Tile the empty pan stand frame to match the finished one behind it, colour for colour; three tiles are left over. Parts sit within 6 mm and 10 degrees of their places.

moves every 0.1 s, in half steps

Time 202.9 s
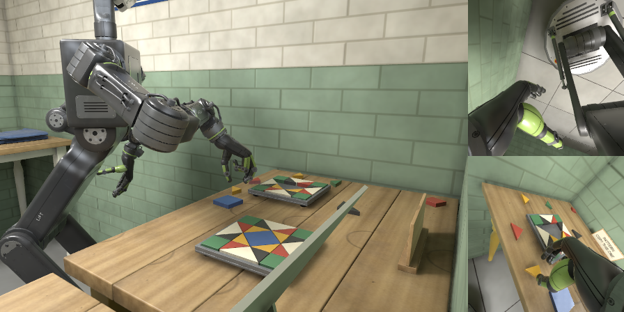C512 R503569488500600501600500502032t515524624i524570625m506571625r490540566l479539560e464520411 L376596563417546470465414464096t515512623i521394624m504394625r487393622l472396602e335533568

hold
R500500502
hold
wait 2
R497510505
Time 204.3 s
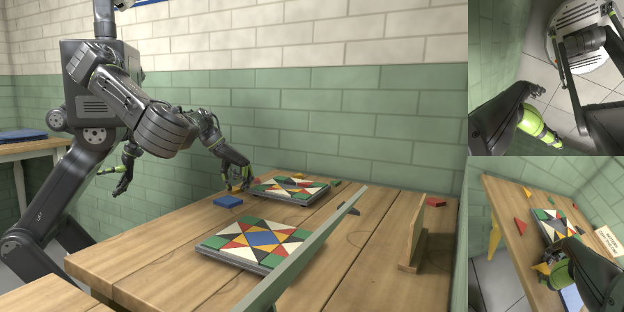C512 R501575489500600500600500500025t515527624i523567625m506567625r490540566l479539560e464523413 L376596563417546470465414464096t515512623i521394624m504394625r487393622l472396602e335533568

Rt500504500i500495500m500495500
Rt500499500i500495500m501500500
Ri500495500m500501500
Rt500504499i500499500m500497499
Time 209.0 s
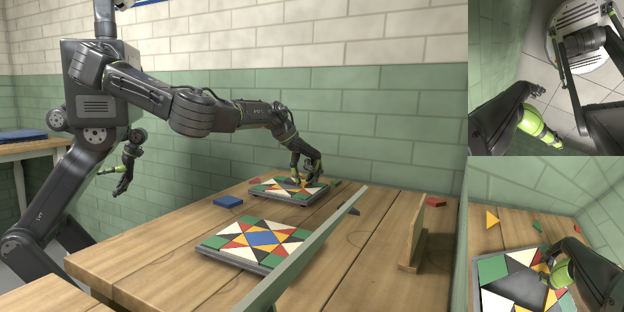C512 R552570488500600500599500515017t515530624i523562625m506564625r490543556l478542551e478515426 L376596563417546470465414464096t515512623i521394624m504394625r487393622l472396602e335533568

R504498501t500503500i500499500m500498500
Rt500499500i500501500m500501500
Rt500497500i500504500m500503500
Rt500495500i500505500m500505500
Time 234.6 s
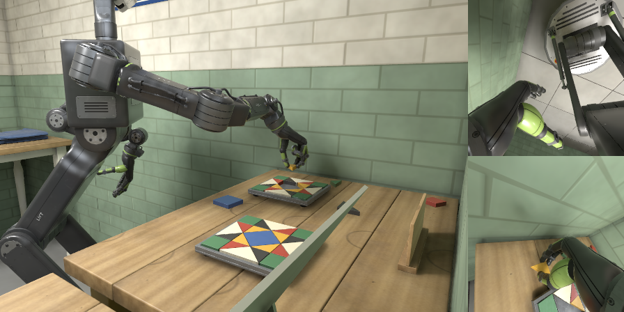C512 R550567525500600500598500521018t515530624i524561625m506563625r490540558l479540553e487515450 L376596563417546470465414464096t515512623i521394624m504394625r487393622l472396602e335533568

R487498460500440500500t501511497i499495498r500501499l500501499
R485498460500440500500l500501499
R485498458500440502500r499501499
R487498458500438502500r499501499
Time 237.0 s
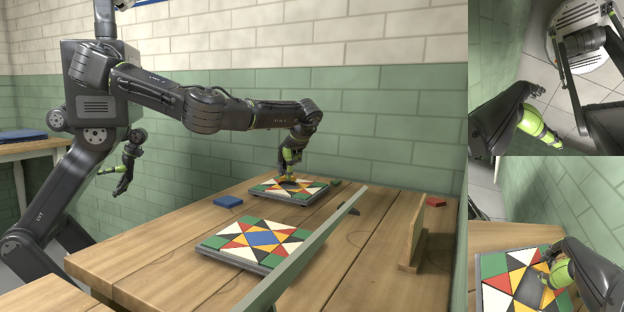C512 R540568495500600500483500598017t515530624i524561625m506563625r490542556l478542551e483514436 L376596563417546470465414464096t515512623i521394624m504394625r487393622l472396602e335533568

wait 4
R500500500
R500502500
R500506500
R500508500
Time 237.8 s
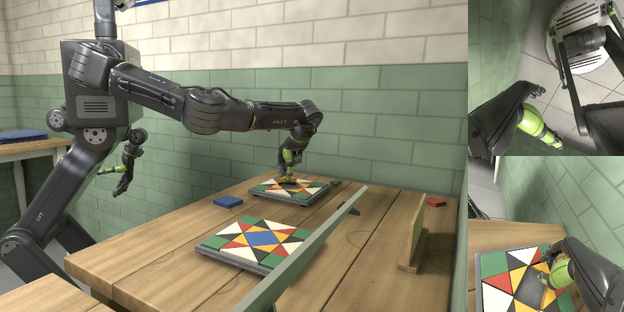C512 R540570495500600500483500599017t515530624i524561625m506563625r490542556l478542551e483515436 L376596563417546470465414464096t515512623i521394624m504394625r487393622l472396602e335533568

R500506500
hold
R499500504
R497498507
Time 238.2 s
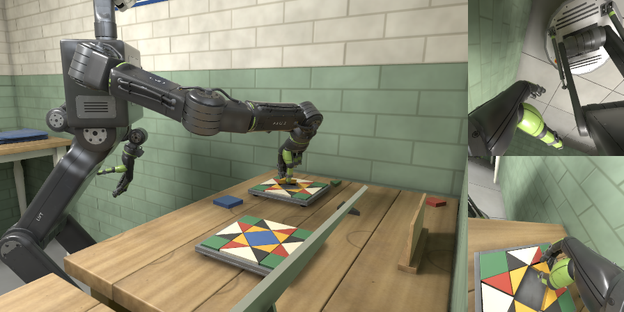C512 R540570496500600500483500599017t515530624i524561625m506563625r490542556l478542551e483515437 L376596563417546470465414464096t515512623i521394624m504394625r487393622l472396602e335533568

R498498509
R498498509t501508498i499496499m500496499r500501500
Rt500503500i500499500m500499500
Rt500499500i500501500m500501500r500499500
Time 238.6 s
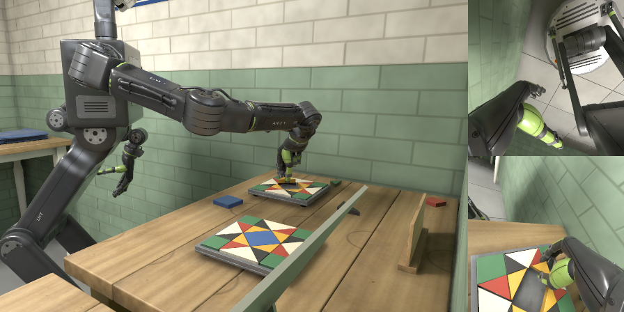C512 R540570497500600500483500598018t515529625i524562625m506564626r490543556l478542551e483515437 L376596563417546470465414464096t515512623i521394624m504394625r487393622l472396602e335533568

Rt500497500i500503500m500503500r500499500
Rt500495500i500505500m500505500
hold
Ri500504500r500499502l500499502
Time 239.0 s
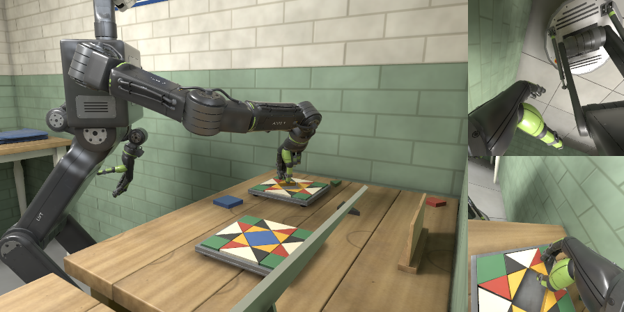C512 R540570497500600500483500598027t515525625i524566625m506568626r490542556l478542551e483515437 L376596563417546470465414464096t515512623i521394624m504394625r487393622l472396602e335533568

Rr500499503l500499503
Rr500499507l501498506
Ri500501500l500499504
Rr500500504l500500503
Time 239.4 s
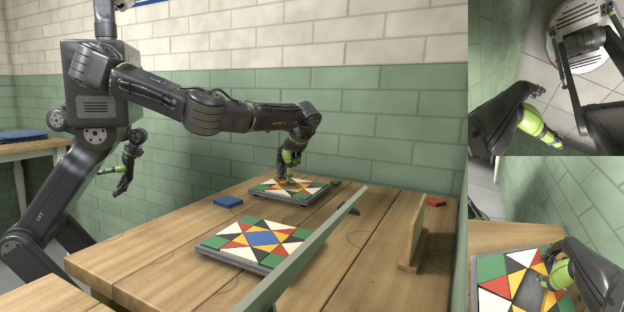C512 R540570497500600500483500598030t515524625i524569625m506569626r490540563l478540556e483515437 L376596563417546470465414464096t515512623i521394624m504394625r487393622l472396602e335533568

Rr500500502l500500502
Rr500500502
Rr500500502
Rr500500502l501500501
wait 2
R498492500l500499501
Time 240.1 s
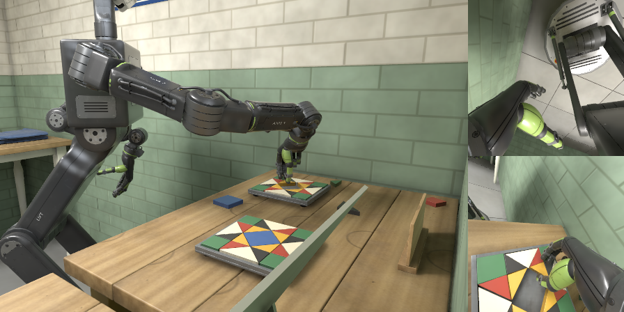C512 R539570497500600500483500598030t515524625i524569625m506569626r490540566l479540559e483515437 L376596563417546470465414464096t515512623i521394624m504394625r487393622l472396602e335533568

R498484500t500495500i500506500m500505500
R498482498500502500500t500483500i500517500m500517500
R493484495500506500500t500482500i500518500m500518500e496490480
R483490489500510500500e488492464
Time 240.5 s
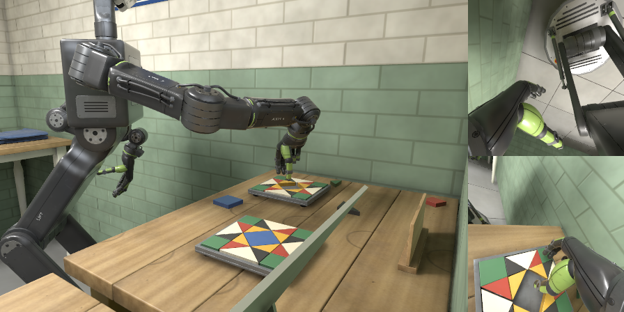C512 R538567496500600500486500599062t515509625i524585625m506585626r490540566l478539560e483514435 L376595563417546470465414464096t515512623i521394624m504394625r487393622l472396602e335533568

R473496481500514500500
R451502464500528500500
R429500446500544500500
R412500433500552500500
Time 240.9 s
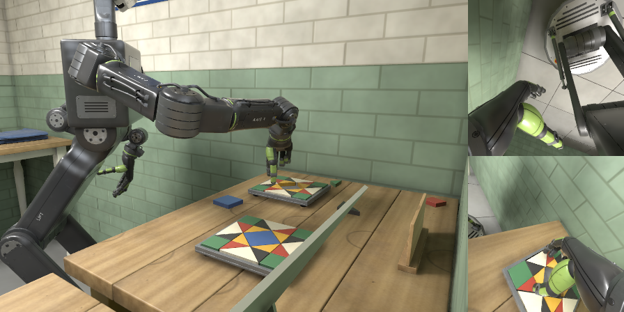C512 R526567486501600499512501599067t515505625i524588625m506588626r490540566l478539560e472514417 L377596563417546470465414464096t515512623i521394624m504394625r487393622l472396602e335533568

R402500427500556502500
R398502428502560502500
R399508430502560502500
R411508440500552502500
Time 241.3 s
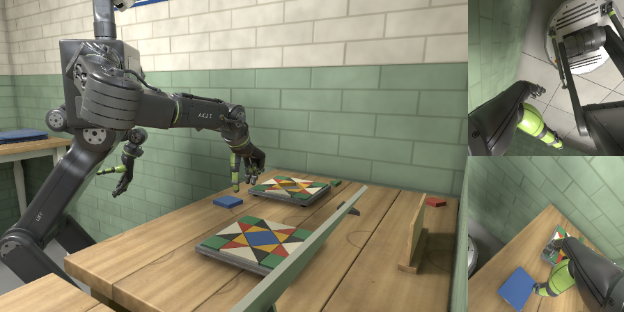C512 R504568470500600500554500584068t515505625i524588625m506588626r490540566l478539560e448507394 L376595563417546470465414464096t515512623i521394624m504394625r487393622l472396602e335533568

R431506454500542502500
R457506472500528502500
R479504486500514502500
hold
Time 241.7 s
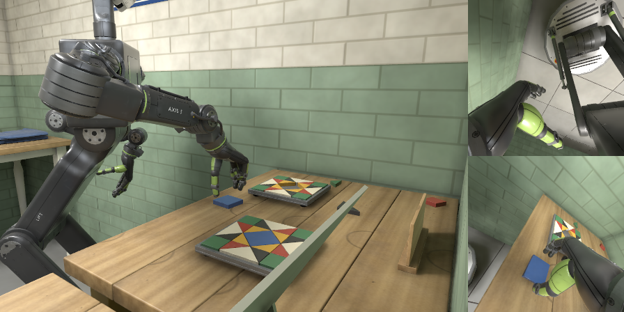C512 R496569464500600501568499573068t515505625i524588625m506588626r490540566l478539560e436501388 L376596563417546470465414464096t515512623i521394624m504394625r487393622l472396602e335533568

R500500500
hold
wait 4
R503500503
hold
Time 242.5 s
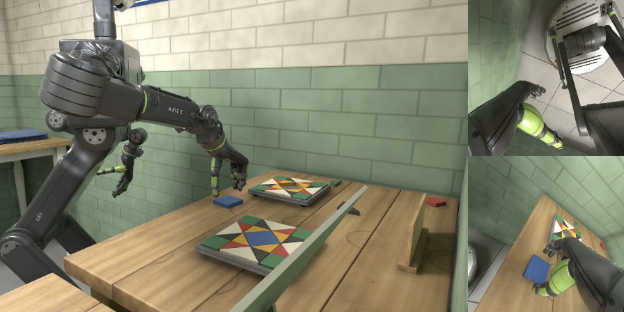C512 R496569464500600500568500574068t515505625i524588625m506588626r490540566l478539560e436501387 L376596563417547470465414464096t515512623i521394624m504394625r487393622l472396602e335533568

R503500503
hold
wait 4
R502510502
R504520501
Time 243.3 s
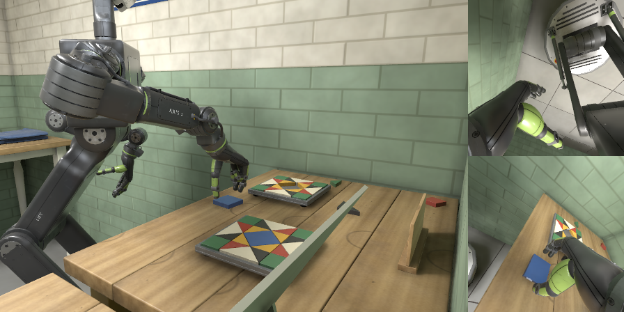C512 R496571464500600500568500574068t515505625i524588625m506588626r490540566l478539560e436501388 L376596563417546470465414464096t515512623i521394624m504394625r487393622l472396602e335533568

R502524502
R502524502
R502516502
R502508502t500504500i500494500m500495500
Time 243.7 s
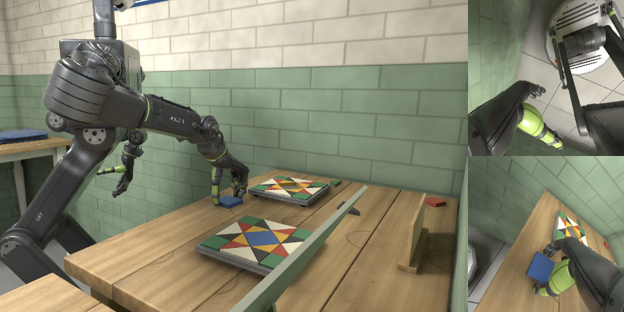C512 R496575464500600500568500574067t515505625i524588625m506588626r490540566l478539560e437503388 L376595563417546470465414464096t515512623i521394624m504394625r487393622l472396602e335533568

hold
Rt500504500m500495500
Rt500504500i500495500m500495500
Rt500504500i500495500m500495500
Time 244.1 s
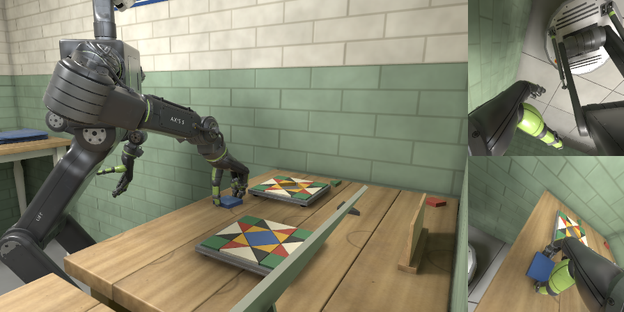C512 R496576464500600500568500574056t515510625i524581625m506581626r490540566l478539560e437503388 L376596563417546470465414464096t515512623i521394624m504394625r487393622l472396602e335533568

Rt500504500i500495500m500494500
Rt500502500i499499500m500499499
Rt500507500i499498500m500498499r500500498l501501498
Rt500512499i499496500m500496499r500500497
Rm500495499l501500497
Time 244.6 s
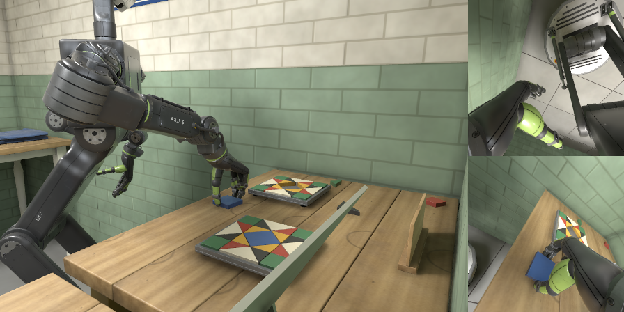C512 R496576464500600500568500574054t515511625i524580626m506580625r490540564l479540558e437503388 L376596563417546470465414464096t515512623i521394624m504394625r487393622l472396602e335533568

R501498504t501512499i500494499m500494499r500500497l500500497
R501492504t501512499i500493499m500493499r500500497
R503484503r500500497l500500498
R505474503498502500500r500500497l501501498
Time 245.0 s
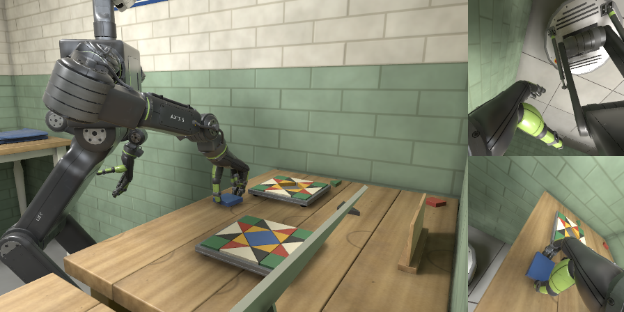C512 R496573464500600500568500573054t515511625i524580625m506580626r490540561l479540555e437503388 L376596563417546470465414464096t515512623i521394624m504394625r487393622l472396602e335533568

R510466506498504500500
R516464509500506500500r500501497l500501498
R528466514500510500500
R558480530500522500500e548522522
